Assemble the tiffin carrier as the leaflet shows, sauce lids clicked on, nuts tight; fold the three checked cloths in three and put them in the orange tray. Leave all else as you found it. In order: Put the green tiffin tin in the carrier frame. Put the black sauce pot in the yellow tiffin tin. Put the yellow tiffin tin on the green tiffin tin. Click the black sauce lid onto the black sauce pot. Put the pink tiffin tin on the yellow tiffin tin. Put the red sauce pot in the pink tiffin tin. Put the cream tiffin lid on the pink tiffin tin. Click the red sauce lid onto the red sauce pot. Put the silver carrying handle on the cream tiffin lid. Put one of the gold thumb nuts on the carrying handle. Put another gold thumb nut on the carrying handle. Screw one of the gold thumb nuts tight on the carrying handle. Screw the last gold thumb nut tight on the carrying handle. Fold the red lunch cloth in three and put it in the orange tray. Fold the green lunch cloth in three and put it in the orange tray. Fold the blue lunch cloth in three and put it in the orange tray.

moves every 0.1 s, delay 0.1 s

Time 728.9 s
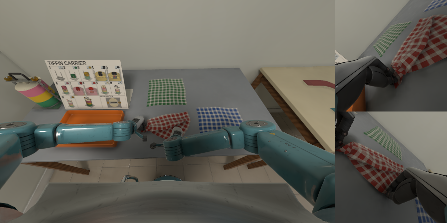C555 R514649304500600500532499595000t513543622i517554624m504553623e578588284 L467650321500600500486500401000t514448622i522452625m505449625e397576277 E500555

R507498501500498500500
R508499500500497500500
R509500500500497500500
R509500501500497500500
R509500501500497500500
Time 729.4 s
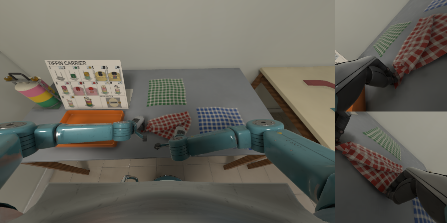C555 R518648304500600501528499596000t513543622i517554624m504553623e582587284 L467650321500600500486500401000t514448622i522452625m505449625e397576277 E500555

R509500501500497500500
R509500501500497500500
R508500501500497500500
R507500501
R506500501499499500500
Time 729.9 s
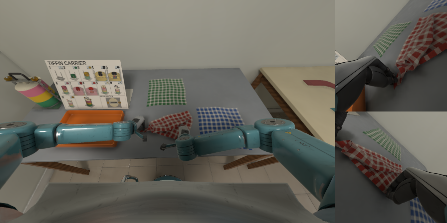C555 R522648305500600501523499597000t513543622i517554624m504553623e588585284 L467650321501600500486500401000t514448622i522452625m505449625e397576277 E500555

R504501501499499500500
R502501500500499500500
hold
R501500500
hold
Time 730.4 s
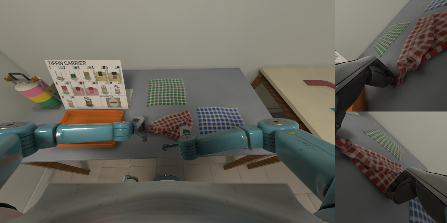C555 R524648305500600500521500598000t513543622i517554624m504553623e590584283 L467650321501600500486500401000t514448622i522452625m506449625e397576277 E500555

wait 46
L499501500t504485492i498512494m499507496
L500499499t502505499i499497499m499495499
L500498499t502517502i501486501m499487500
L500496500t503523503i501482501m500489500
L500496500i500484502m500490501
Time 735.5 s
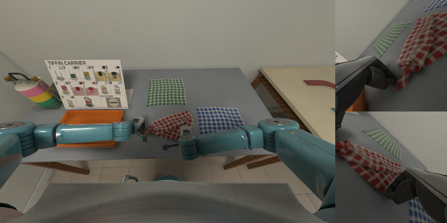C555 R524648305500600500521500598000t513543622i517554624m504553623e590584283 L467650320501600500486500401000t513448620i521451624m504446623e397576277 E500555

L500496500t503520504i500487502m500493501
L501496500
L502496499
L502497498
L502498499
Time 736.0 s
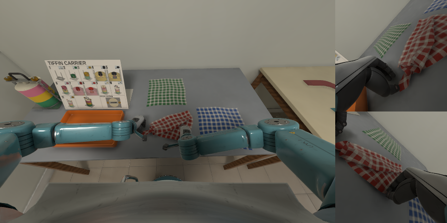C555 R524648305500600500521500598000t513543622i517554624m504553623e590584283 L467648320500600500486500401024t515472624i521433626m504434625e397575277 E500555

L501499499
L501499499
hold
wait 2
L501500499t500503500i500498500m500497500
L502500498500499500500
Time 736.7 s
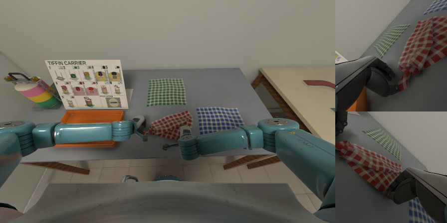C555 R524648305500600500521500598000t513543622i517554624m504553623e590584283 L468647320501600500486500401024t515473624i521433626m504434625e397575277 E500555

L504500496
L505500495500499500500
L505500494500498500500
L505501495
L504503496500499501500
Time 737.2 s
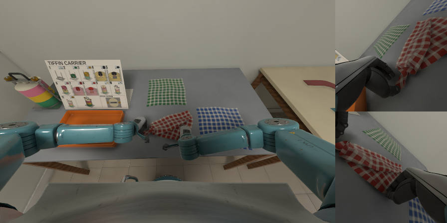C555 R524648305500600500521500598000t513543622i517554624m504553623e590584283 L470647317501600500488500401029t515475624i521431626m504431625e398577277 E500555

L502505498
L501505499
L500504499
L500503500
hold
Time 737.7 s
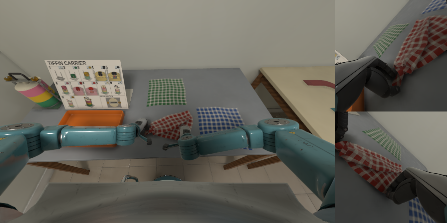C555 R524648305500600500521500598000t513543622i517554624m504553623e590584283 L471649316500600500489500401029t515475624i521431626m504431625e399578277 E500555

L500500500
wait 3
L500501500
hold
L500501500
L500502500
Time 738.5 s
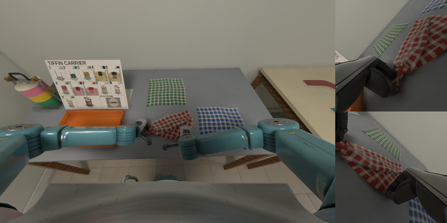C555 R524648305500600500521500598000t513543622i517554624m504553623e590584283 L471650316500600500489500401029t515475624i521431626m504431625e399579277 E500555

L500502500
L500502500
L500502500
hold
L500500500i500499500
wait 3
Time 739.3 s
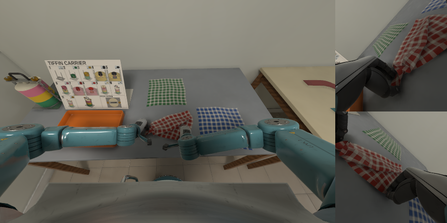C555 R524648305500600500521500598000t513543622i517554624m504553623e590584283 L471650317500600500489500401029t515475624i521431625m504431625e400579277 E500555

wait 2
Li500499499
L500501500
Li500499500
L500502500
Li500501500
Li500501500
Lt500499500m500501500
Lt501497500
Lt501489498i500506499m501504499
Lt502481495i499511497m501506498
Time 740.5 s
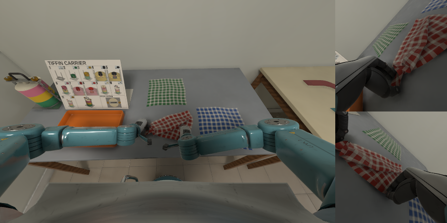C555 R524648305500600500521500598000t513543622i517554624m504553623e590584283 L471650317500600500489500401029t515475624i521431625m504432625e400579277 E500555

Lt502478493i499513496m500507497
L500502499i499510497m500506498
Lt500494499i500504500m500504500
L500501500t500500501i500502501m500501501
Lt500502502i500500501
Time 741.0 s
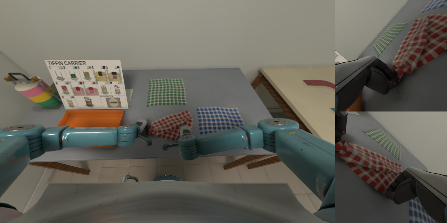C555 R524648305500600500521500598000t513543622i517554624m504553623e590584283 L471651317500600500489500401001t516458621i520443623m504440623e400579277 E500555

L500502500t499503502m500500501
Lt499504502i501499501
Lt500504501i501497501
Lt499507502i501497502m500499501
Lt499508503i500496502m500498502
Lt499506503i500496502m500499502
Lt500502501i500498501m500499501
L499503499t501494498i500504499m500503499
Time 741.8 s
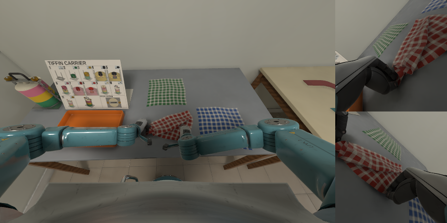C555 R524648305500600500521500598000t513543622i517554624m504553623e590584283 L471650317500600500489500401008t515463623i521441625m504440625e400579277 E500555

L499502499t501487496i500509497m500505498
Lt502485494i499511496m500506497
Lt502480491i499514494m500507497
L499502499t502480490m500507497
L499502500
Lt502481491
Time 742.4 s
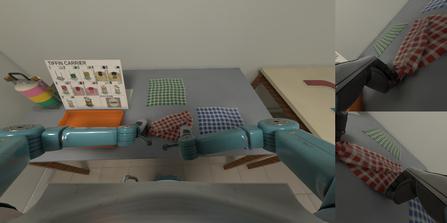C555 R524648305500600500521500598000t513543622i517554624m504553623e590584283 L471650317500600500489500401000t516457622i521444624m504444623e400579276 E500555

Lt502482492i499514495
Lt502481491i499514494
Lt503478489i499517493m501507497
Lt503477489
hold
Lt503476489m500507497
hold
Li499518492
Lt503476488m500508496
hold
Lt503476488i493514494
Li494508496m501509496
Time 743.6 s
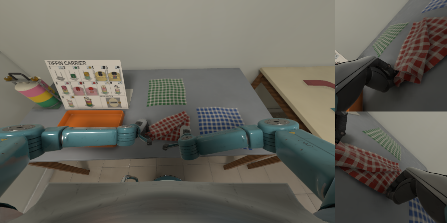C555 R524648305500600500521500598000t513543622i517554624m504553623e590584283 L471651317500600500489500401000t515454621i526452622m504445624e400579276 E500555

Li495509495
Li498513494
hold
Li497511495
Lt504482491i495506497m501511496
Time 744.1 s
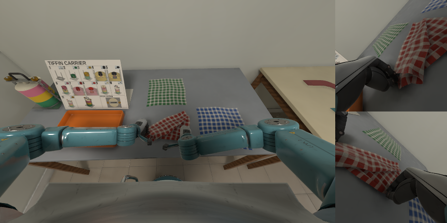C555 R524648305500600500521500598000t513543622i517554624m504553623e590584283 L471650317500600500489500401000t515450620i525455621m504444624e400579277 E500555

hold
Li496508496
Li498510495
Li499511494
Lm501511495
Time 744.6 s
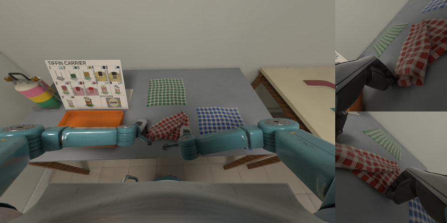C555 R524648305500600500521500598000t513543622i517554624m504553623e590584283 L471650317500600500489500401000t511449620i519453622m503444625e400579277 E500555

hold
Li498508496
Lt505483491
hold
R500498500 L499501500i497507496
R500495501 L499498500
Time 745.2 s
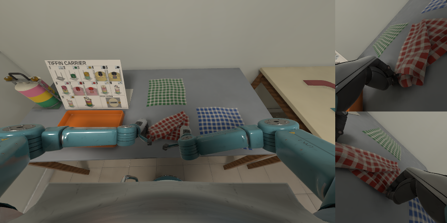C555 R524648305500600500521500598000t513543622i517554624m504553623e590584283 L471650317500600500489500401000t514448620i523456621m503444625e400579277 E500555

R500490502 L499493500
R500486503 L500487501
R502483507 L501483503
R504482513 L501482507
R505482516 L502481510
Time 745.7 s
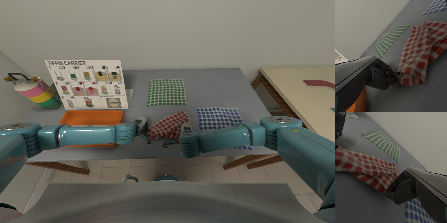C555 R525641307500600500521500598000t513543622i517554624m504553623e592581285 L471645317500600500489500401000t515447619i524455621m503445625e399576278 E500555

R505483517 L502480510
R505483517e505485507 L501480510m501511495
R505483517e505485508 L501481510
R505483516 L501481511e500488508
R505483516 L501481511e500488508
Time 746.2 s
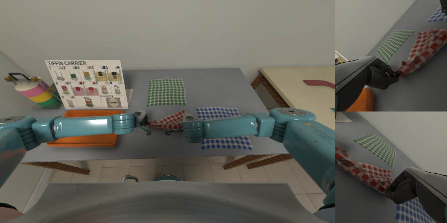C555 R527633315500600500521500598000t513543622i517554624m504553623e594575288 L472635322500600500489500401000t516446619i524455622m503448624e398573280 E500555

R505482517 L501480511t503486492e500489507
R505482516 L501481510m502507496e500491506
R505481516502499500500 L501481510501499500500e500491506
R504481514504497499500 L501480509503498500500
R503481512506495499500 L501480508505498499500
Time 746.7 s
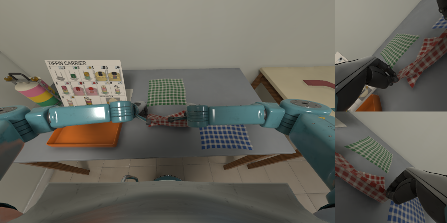C555 R530624324500600501521499598000t513543622i517554624m504553623e597569290 L472625328500600500489500401000t516442617i524455622m504452622e399567284 E500555

R502481511507494499500 L501480507506497499500t502490494i496508496m500503499
R501482510507494500500 L500481506507497500500
R501488506 L501488504505498500500
hold
L500500500
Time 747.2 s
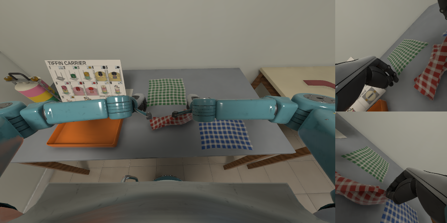C555 R531614329500599511512489599000t513543622i517554624m504553623e600564290 L473616331500599510494510401000t516441617i524456621m504454622e399565285 E500555

Lt502491495
R500500500 L500500500t501497499i496503499m500500501
Lt500505503i497498500m500497501
Lt499511506i498495501m500495502
Lt499514506i500496502m500495503
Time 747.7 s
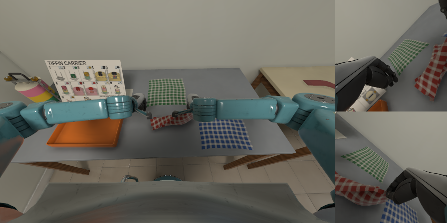C555 R531614329500599511512489599000t513543622i517554624m504553623e601564290 L473615332500599511494511401000t515442618i522453623m504454622e399565285 E500555

Lm499495503
R501502498 Lt498514504i501497502
R501504496500499500500 Li501497502
R502507493499498500500 Lt498513504
R504509490498498500500 Lt497513504i502497502
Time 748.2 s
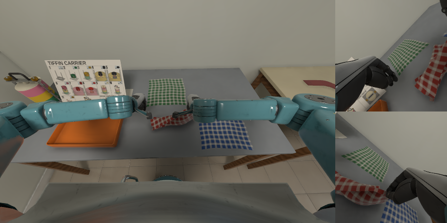C555 R531615329500599511512489599000t513543622i517554624m504553623e601564290 L473615332500599511494511401000t514443618i523451624m504452623e399565285 E500555

R505512487498497500500 Li502497502
R505514486498497500500 Lm499496503
R505515485498497500500 Lt496512503
R505514484498496500500 Li501497501m499495503
R505514484498496500500 Li502497501
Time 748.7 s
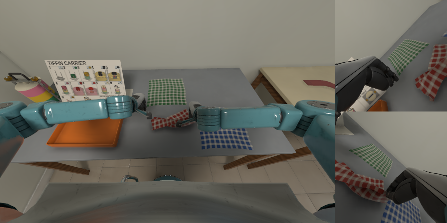C555 R533621322500600508507492599000t513543622i517554624m504553623e605567286 L473615332500599511494511401000t514446618i524451625m504453623e399565285 E500555

R506515485498497500500 Lt496510503
R506515484498497500500e507503493 Lt495510503i502496501
R506515484498497499500e507502493 Lt495510503
R505515485498496500500e506503492 Lt495510503
R505515484498496500500e507504491 Li502496501
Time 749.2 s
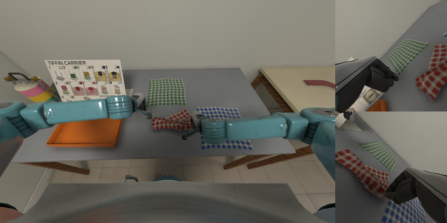C555 R536629313500600505501495600000t513543622i517554624m504553623e609569282 L473615332500599511494511401000t514447617i525451625m504454623e399565285 E500555

R506515484498497500500e507504491
R505514485498497500500 Li502495501
R505514486498497500500
R505513487499497500500 Lm499494503
R504510490499498500500
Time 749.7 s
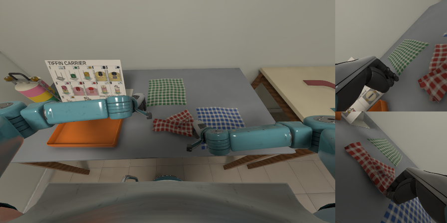C555 R539638305500600501494499600000t513543622i517554624m504553623e613572276 L473616332500599511494511401000t514448617i525451625m504454623e399565285 E500555

R502507493499498500500
R501504496 Lt495509503
hold
hold
hold
